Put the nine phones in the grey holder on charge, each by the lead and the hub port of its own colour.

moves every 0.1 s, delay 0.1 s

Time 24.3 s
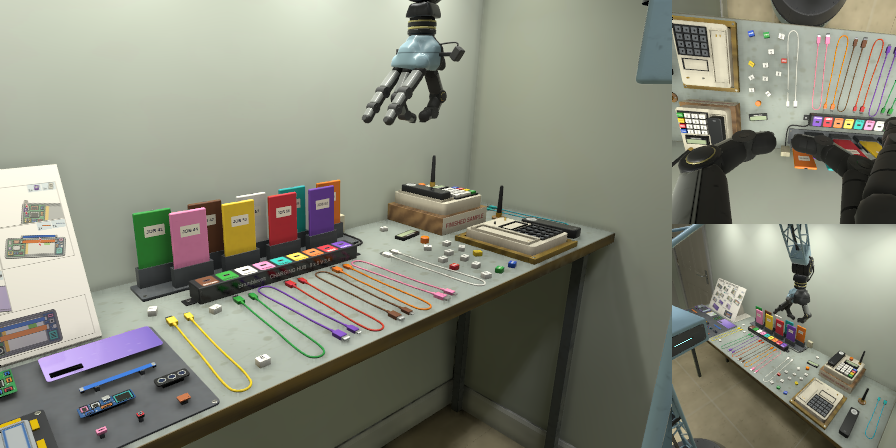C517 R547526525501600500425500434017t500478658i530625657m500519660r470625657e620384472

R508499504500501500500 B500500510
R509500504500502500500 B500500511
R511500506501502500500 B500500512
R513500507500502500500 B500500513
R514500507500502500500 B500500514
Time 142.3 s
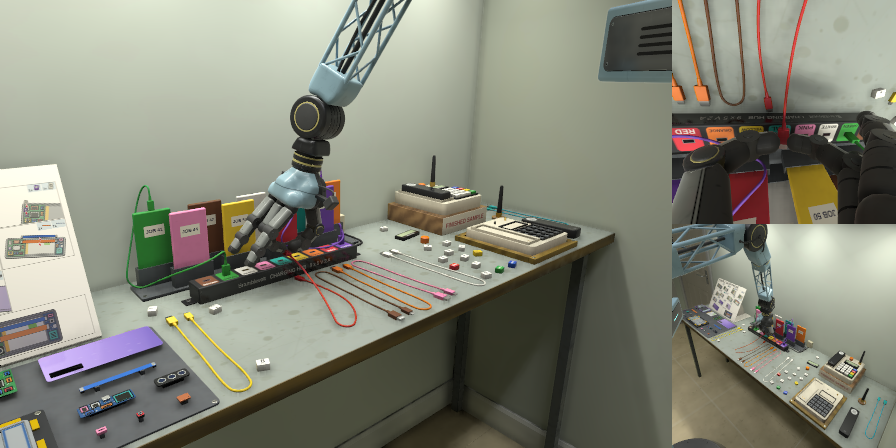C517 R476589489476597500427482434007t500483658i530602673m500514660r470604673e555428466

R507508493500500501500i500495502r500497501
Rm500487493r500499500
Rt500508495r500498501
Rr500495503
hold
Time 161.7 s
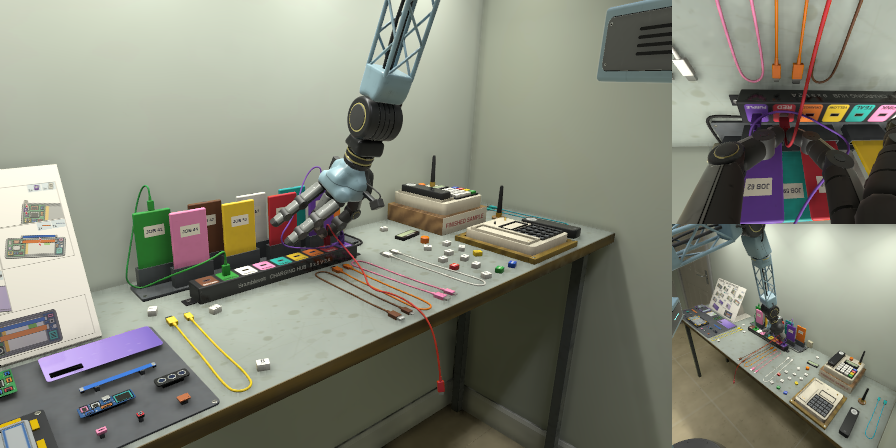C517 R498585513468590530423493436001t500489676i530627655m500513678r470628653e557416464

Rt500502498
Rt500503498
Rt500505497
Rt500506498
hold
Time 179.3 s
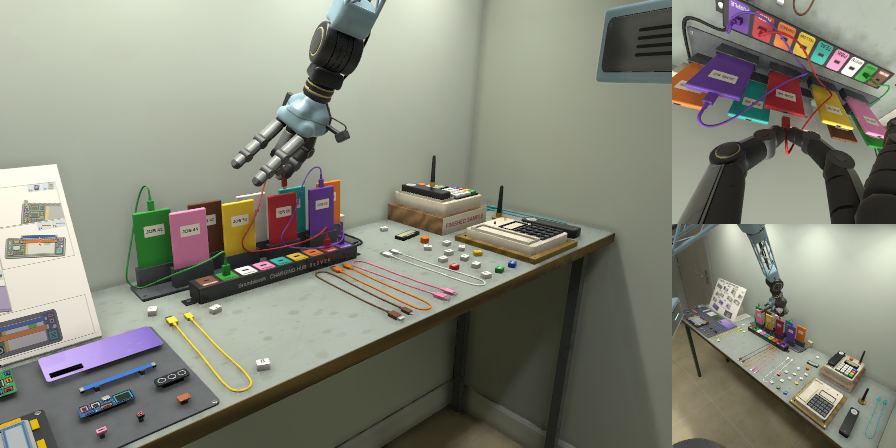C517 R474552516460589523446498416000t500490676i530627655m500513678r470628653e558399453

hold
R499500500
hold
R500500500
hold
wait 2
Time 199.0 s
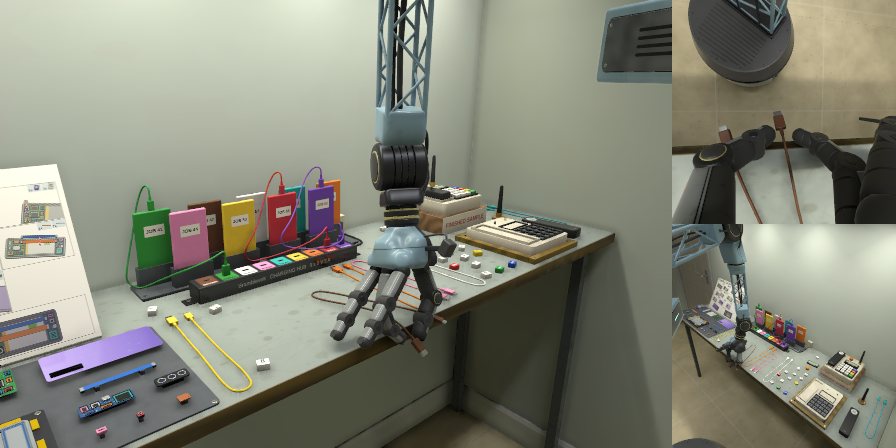C517 R533605434507595469421486440021t500477675i530622659m500521676r470626655e537424442

Rt500505502m500496501
Rt500505502m500496501
Rt500505502m500496501
Rt500508500m500496501
Rt500511497m500496500
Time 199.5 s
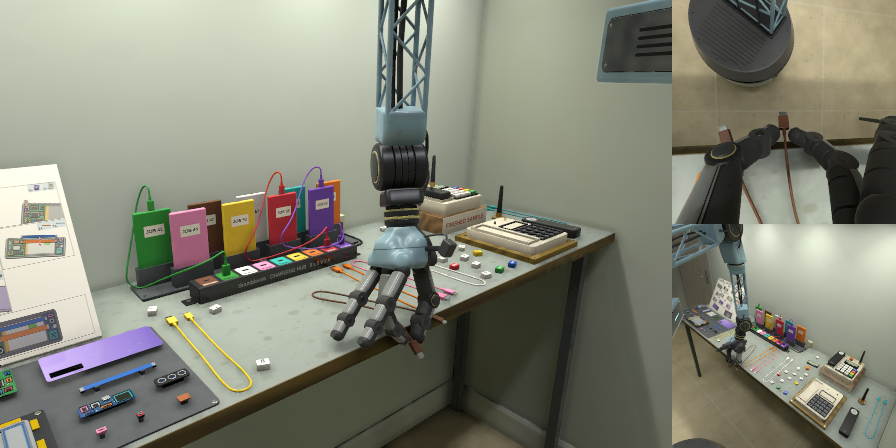C517 R533605434507595469421486440009t500483678i530622659m500515677r470626655e537424442

Rt500515493m500495499
Rm500494499
Rt500509494
Rt500506495m500494499
Rt500504496
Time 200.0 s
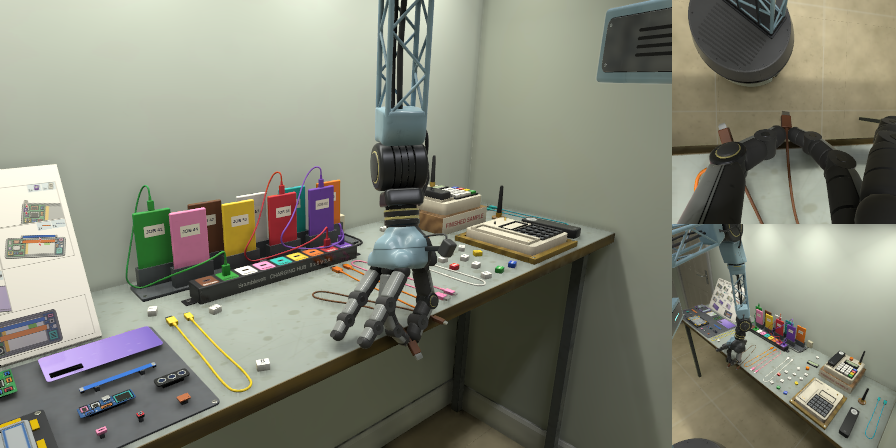C517 R533605434507595469421486440001t500491675i530622659m500515678r470626655e537424442

R504494496t500502496m500493498
R510483488t500502498m500493498
R516470481502500500500t500502499m500492497
R520459477504500501500e513455490
R518451478505499501500
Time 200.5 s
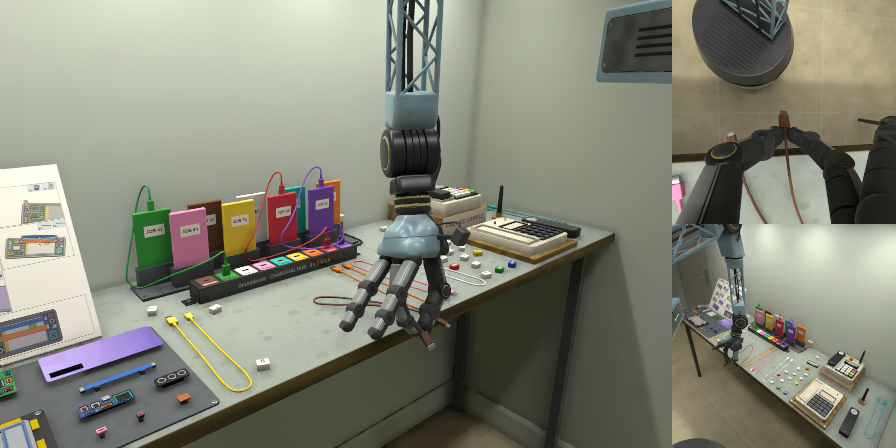C517 R537596429507596471421487440001t500489674i530622659m500513678r470626655e539416442

R513447484506499501500
R509445489506500501500
R506445492507500501500
R504445495507499501500e515445450
R501445495508499501500e515447441
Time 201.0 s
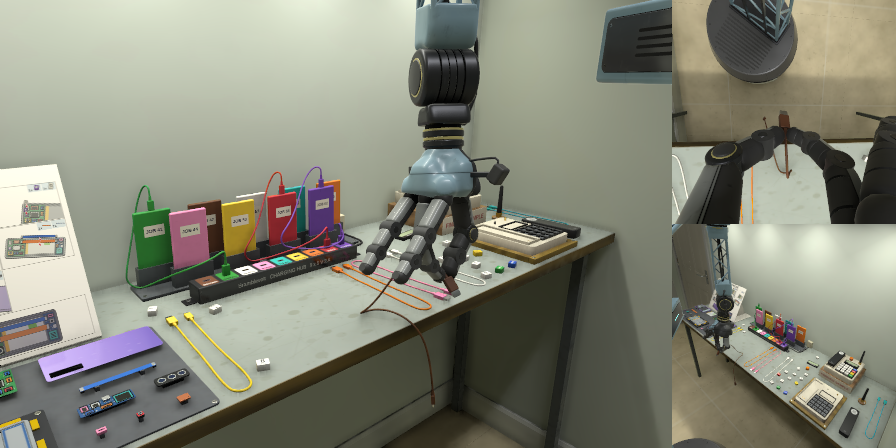C517 R543568423503598483422492438001t500489674i530622659m500513678r470626655e549387431

R497445494508499501500e519450439
R495445493507499501500e525452440
R492446491507499501500e529457441
R487447488506499501500e531462443
R480449485505500500500e532468448
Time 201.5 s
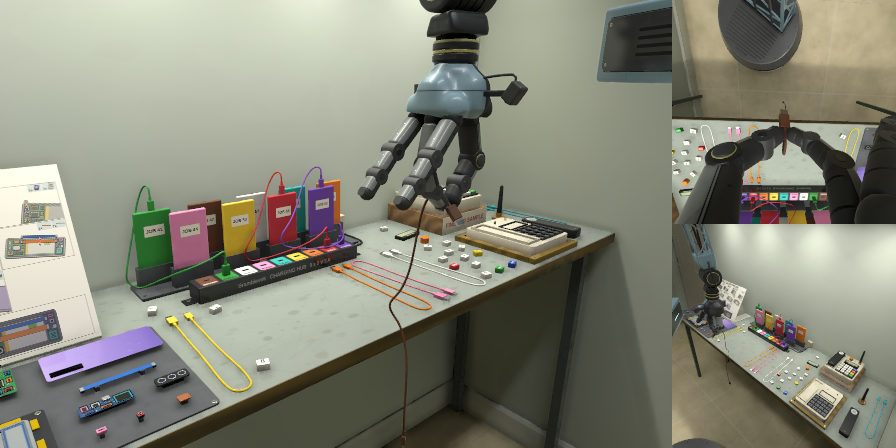C517 R540539419500600496423497436001t500488674i530622659m500513678r470626655e562361402

R466453483504500500500e528476459
R453460485503500500500e517486470
R441479498503499501500e493502482
R435501514505499503500
R436520527507499505500
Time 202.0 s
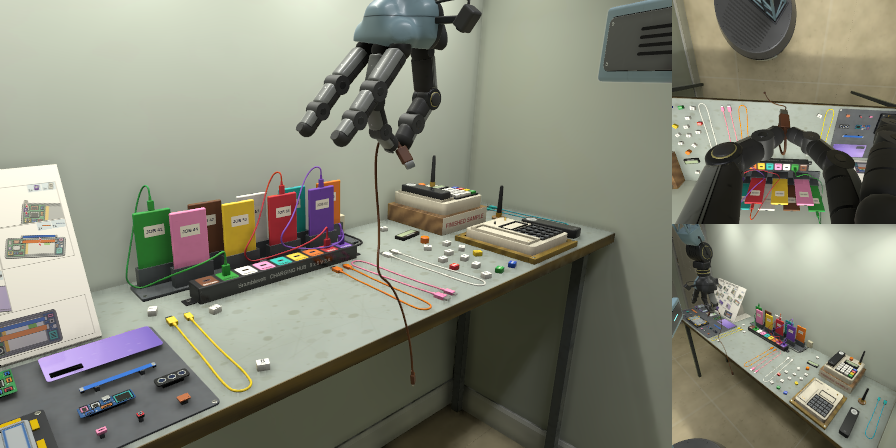C517 R522521413499600502423500436001t500488674i530623659m500513678r470626655e573350384

R441529533508500507500
R446534534510499509500
R448536534511499510500
R448539532512499510500
R450542531512499510500
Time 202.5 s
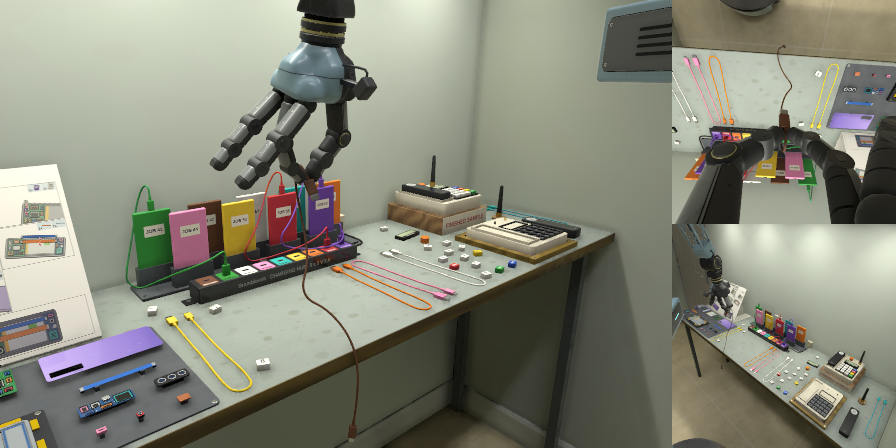C517 R488537431486597518424501435001t500488674i530623659m500513678r470626655e551368384

R452544527512499510500
R455544526511499510500
R457544525510498509500
R459546526509498507500
R462548527507499506500
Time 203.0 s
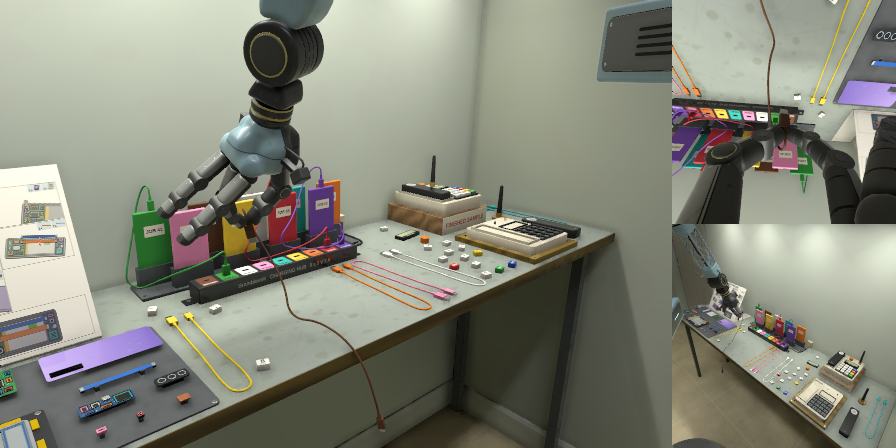C517 R464559445472590534425502434001t500488674i530623659m500513678r470626655e530395380

R465550528506499505500
R470543531504500504500
R474532532
R478517530
R483507525
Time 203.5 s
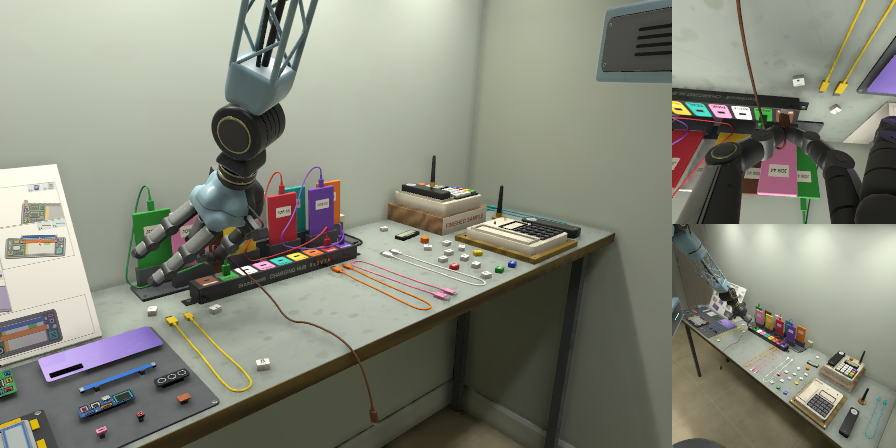C517 R448579458468586540425502434001t500488674i530623659m500513678r470626655e518424384

R489501516
R495500507
hold
hold
hold
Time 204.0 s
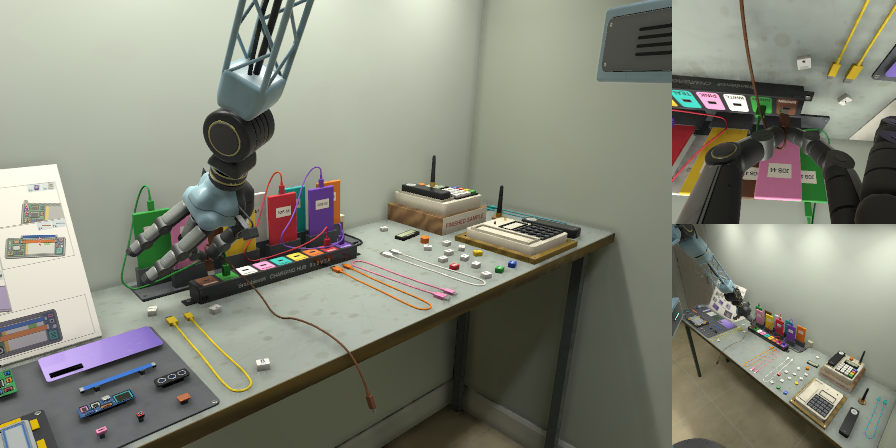C517 R443581465467585540425502434001t500488674i530623659m500513678r470626655e517429389

hold
hold
hold
hold
R501502501500494502500
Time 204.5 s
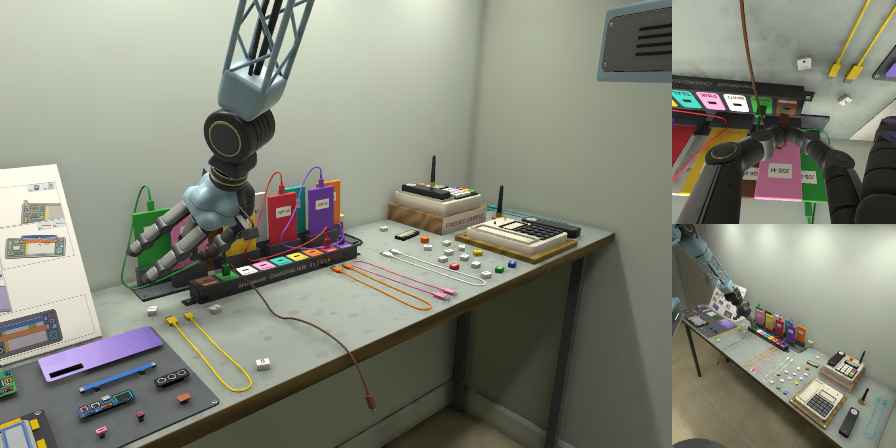C517 R443581465467585540425502434001t500488674i530623659m500513678r470626655e517429390

R501503502500489504500
R501503505499487505500
R501503504499487505500
R500503503499486505500e517494558
R500503503499486505500
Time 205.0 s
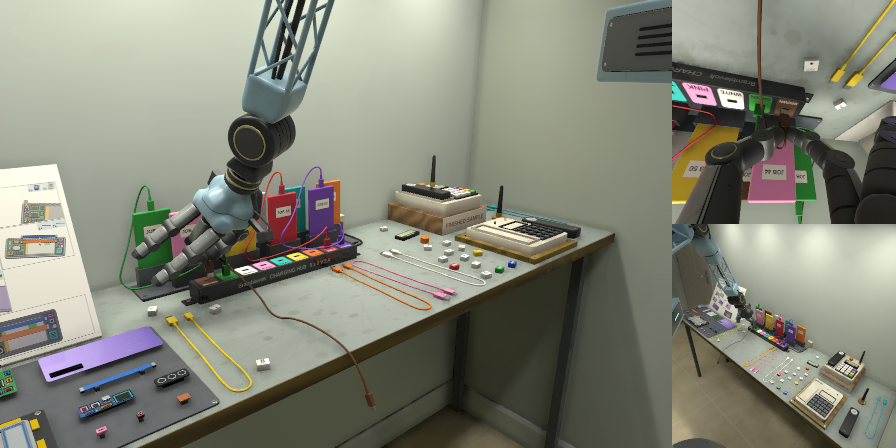C517 R443582466456583534437498423001t500488674i530623659m500513678r470626655e521425405

R500502505498487506500
R500502504498488505500
R500501502499492503500
R500500501499496502500
hold
